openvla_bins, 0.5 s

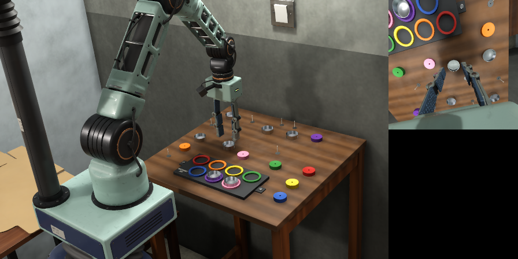R 105 7 1755, 10 88 46, -76 -23 61, 50. Base. Camera 882, -11 -88 -46

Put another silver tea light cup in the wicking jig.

130 147 138 128 128 128 92 128 128 128
